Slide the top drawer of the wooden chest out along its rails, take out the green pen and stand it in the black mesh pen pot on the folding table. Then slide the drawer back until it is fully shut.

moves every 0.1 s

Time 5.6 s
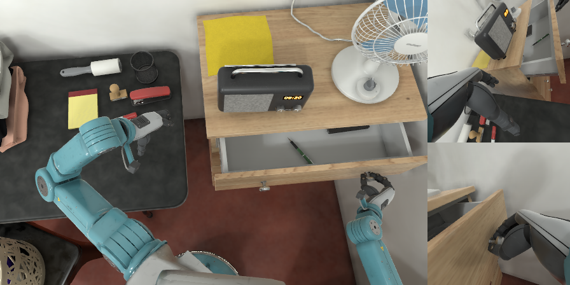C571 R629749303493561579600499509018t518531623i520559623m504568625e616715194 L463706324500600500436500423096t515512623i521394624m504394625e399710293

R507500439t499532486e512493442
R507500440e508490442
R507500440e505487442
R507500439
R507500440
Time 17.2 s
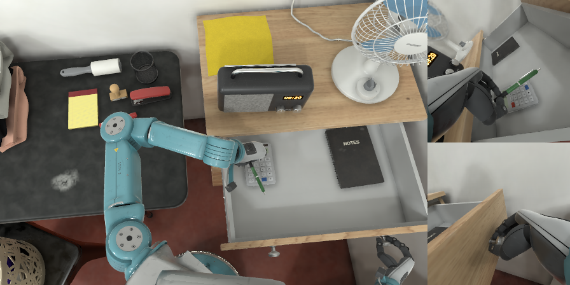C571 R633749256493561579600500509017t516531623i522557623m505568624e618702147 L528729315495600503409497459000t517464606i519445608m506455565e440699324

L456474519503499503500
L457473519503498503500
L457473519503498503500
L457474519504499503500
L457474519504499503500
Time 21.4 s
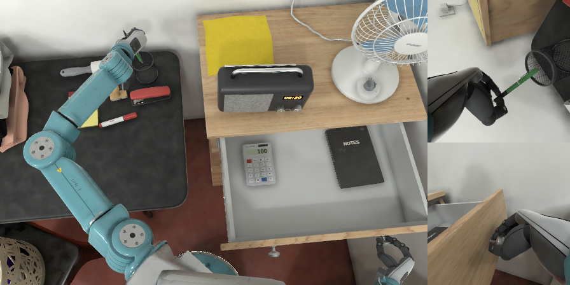C571 R633749256493561579600500509017t516531623i522557623m505568624e618702147 L433716415446550568422500438000t517464606i519445608m506455565e404685305

L504536498
L503532498
L502527498
L502521498
L502518498
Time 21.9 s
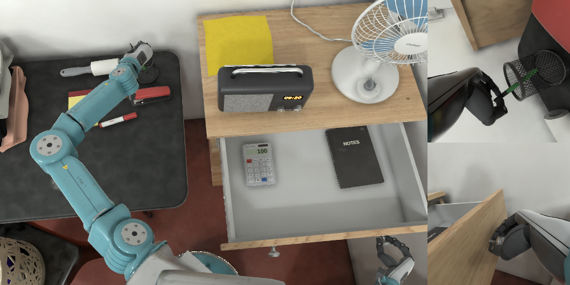C571 R633749256493561579600500509017t516531623i522557623m505568624e618702147 L434731414446550568421500438000t517464606i519445608m506455565e405688306

L501514498
L501510499t501498499i500503498
L500505499t500499500i500501500
L500502499t500501500i500499500
Lt500501500
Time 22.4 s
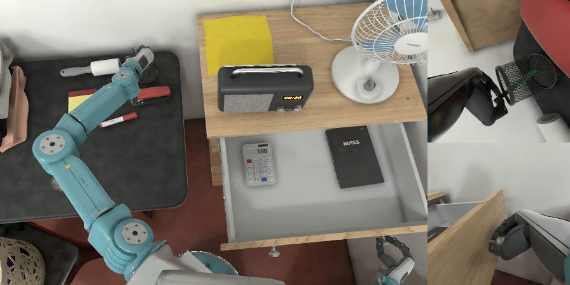C571 R633749256493561579600500509017t516531623i522557623m505568624e618702147 L434735414446550568421500438001t517465606i519444608m506455565e405689307

Lt500502500i500498499
Lt500503500i500497500
Lt500506501i499492500m500500502
Lt500507500i499491500m500501505
Lt500504500m500500506
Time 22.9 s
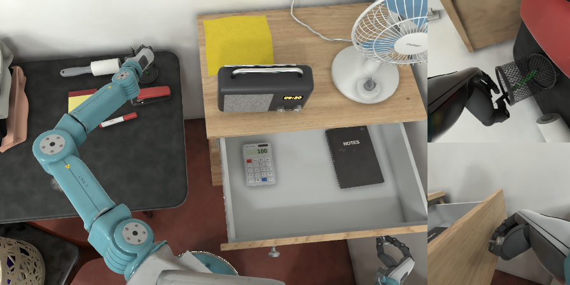C571 R633749256493561579600500509017t516531623i522557623m505568624e618702147 L434735414446550568421500438011t517472606i518436608m506456568e405689307

Lm500500506
Lm500500505
hold
hold
R502500504 L504494495
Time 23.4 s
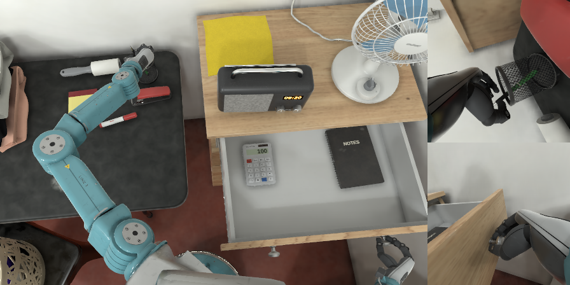C571 R633749256493561579600500509017t516531623i522557623m505568624e618702147 L434735413446550568421500438013t517473606i518434608m506456574e405689307

R502500514 L507488491t500502500i499498500
R500500529t495533484i499497499e506510526 L511480486
R497501545 L515476483t499503500i499497500
R496501555t505533485i500490496m498488497 L517470481t499505500i499495500
R496501557 L518467479t500502500i500498500
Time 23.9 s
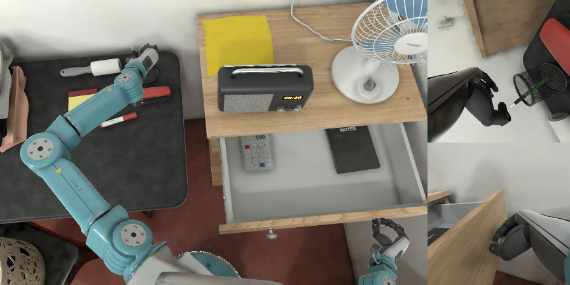C571 R632749273494562578600500508014t515531623i520555621m505565624e620708160 L441722404446550568421500438019t517477606i517429608m506456574e402685304

R496501557 L516468481t499506500i499494500
R497501558e499511554 L513475485t500502500i500498500
R497501558e496507554 L509483490t499505500i499495499
R497501557t504531486m501487494e492506554 L507489494
R497501557e489505553 L504495498i500497500
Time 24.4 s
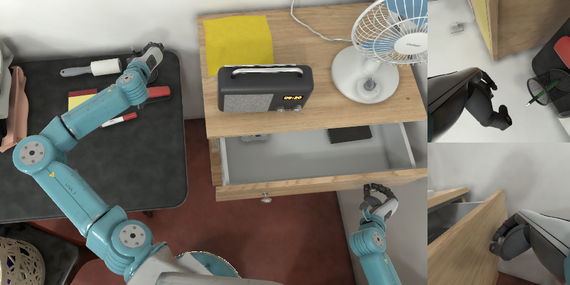C571 R629749300494562578600500508013t515532623i520554621m505565625e618714186 L446711398446550568421500438027t516482606i516424607m506456574e400682302

R497501557e485502553
R497501557
R497501555
R497500552
R498501549
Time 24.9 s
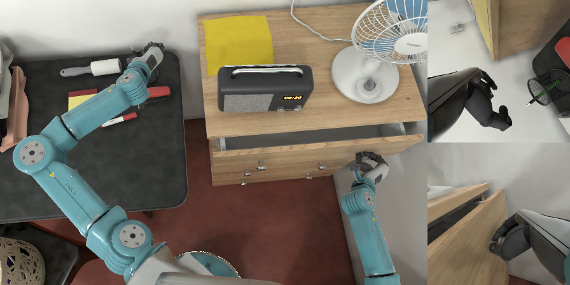C571 R627749326493562578600500508013t515532623i520554621m505565625e608714212 L446711398446550568421500438028t516483606i516423608m506456574e401682302

R498501540
R499500530
R500500524
R500501524
R500501522t502531487
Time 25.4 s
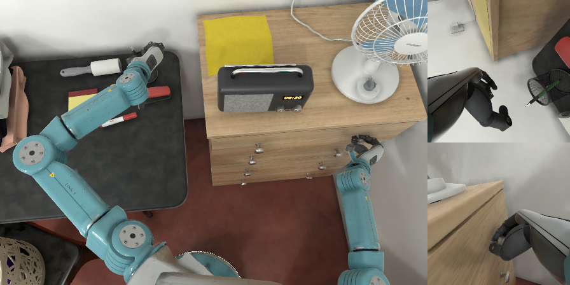C571 R626749339493562578600500509013t515532623i520554621m505565625e596711228 L446711398446550568421500438028t516483606i516423608m506456574e400682302

R500501518
hold
Rt504532485m499489495
hold
hold
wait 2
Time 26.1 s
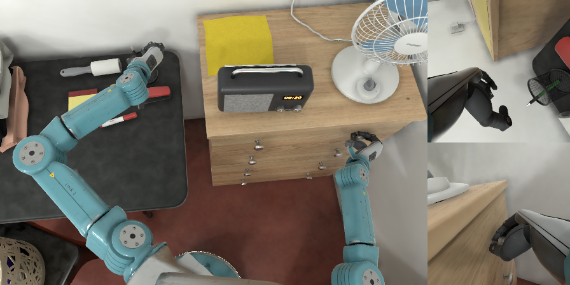C571 R626749342494562578600500508013t515531623i520554620m504564625e592710232 L446711397446550568421500438028t516483606i516423608m506456574e400682302

hold
L501502503
L501503504
hold
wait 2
R501501500t504530488i500492498m500490496
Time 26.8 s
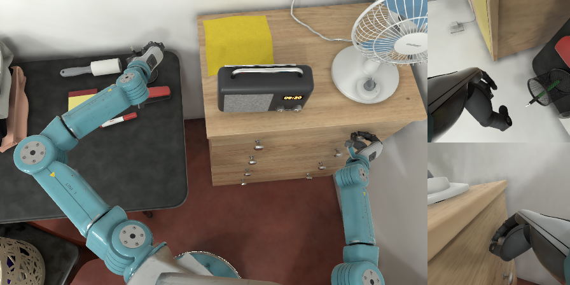C571 R626749342494562578600500508013t515531623i520554620m504564625e592710232 L446711398446550568421500438028t516483606i516423608m506456574e401682302

R501501494t502520493i500496499m500494497
R502501493t500507498i500498499m500497499
Rt499498500i500499499m500499499
R503501494t498497500i500500499m500499499 L500499499
Rt498497500i500500499m500500499
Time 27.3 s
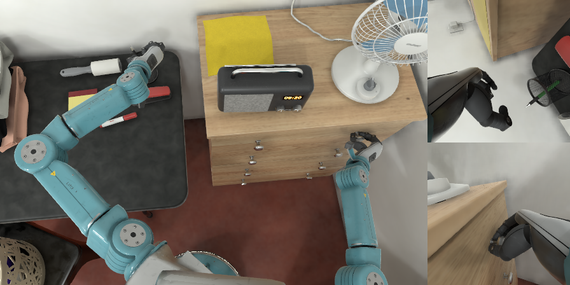C571 R625749341493561579600499509018t516529623i520556621m505568626e595711229 L447712399446550568421500438028t516483606i516423608m506456574e401682302

Rt499498500i500501500m500500499
Rt499494500i500506501m500503499
Rt499487501i500518503m500509499
Rt499486501i500522503m500510499
Rt499489501i501522502m500506500
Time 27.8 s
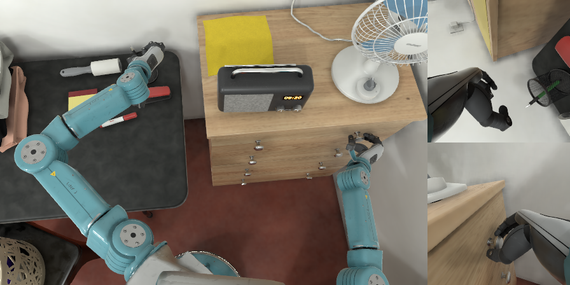C571 R626750340493562578600500509042t515518624i520573624m504576625e595711228 L447712398446550568421500438028t516483606i516423608m506456574e401682302

Rt500497500i501506501
Rt500502500i501498500
R500499499
R501497493i500497500
R502494483t500499500i500501500m500501500
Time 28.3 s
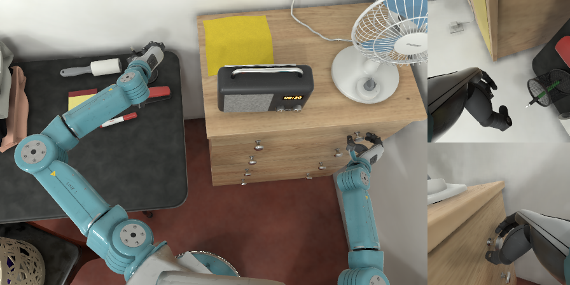C571 R626749339493561579600500509047t515516624i521578625m504578625e597712227 L447712399446550568421500438028t516483606i516423608m506456574e401682302

R503490470
R503487460t500497500i500503500m500503500
R503485454t500493500i500507500m500507500e532499453
R503484451t500497500i500502500m500503500e529495452
R503485454t500493500i500506500m500506500
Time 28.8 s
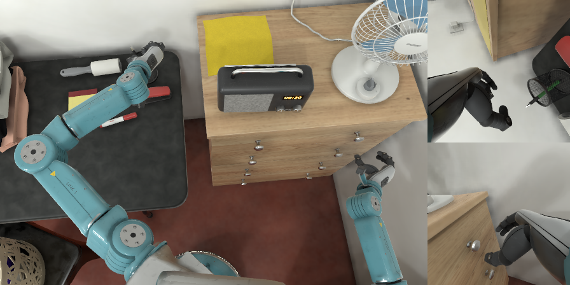C571 R628742318494561579600499509057t515511624i521583625m504583625e612712206 L447712399446550568421500438028t516483606i516423608m506456574e401682302

R503487460t500498500i500501500m500501500
R502491472t500493500i500507500m500507500
R501494482t501493500i500507500m500507500
R500498492
hold
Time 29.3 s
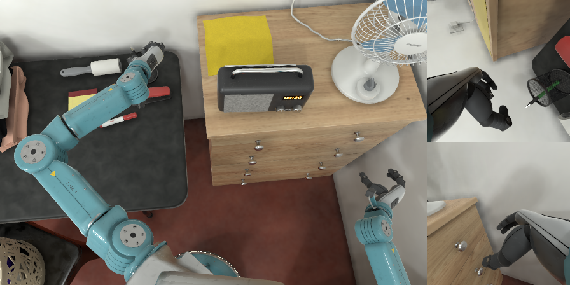C571 R629737304493561579600500509073t515503624i521591625m504591625e618711193 L447712399446550568421500438028t516483606i516423608m506456574e401682302

R500500500t500499500
hold
hold
hold
hold
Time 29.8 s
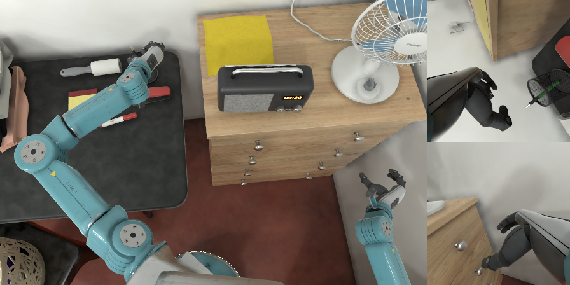C571 R629737304493561579600500509075t515502624i521592625m504592625e618711193 L447712399446550568421500438028t516483606i516423608m506456574e401682302

hold
hold
hold
hold
hold
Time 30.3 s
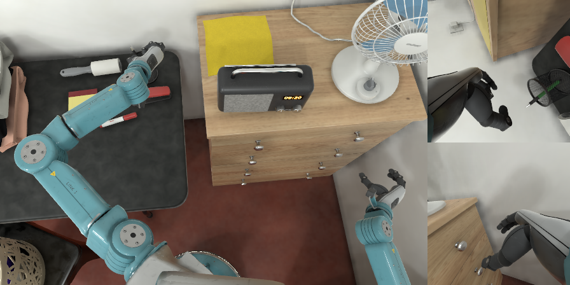C571 R629737304493561579600500509075t515502624i521592625m504592625e618711193 L447712399446550568421500438028t516483606i516423608m506456574e401682302

done
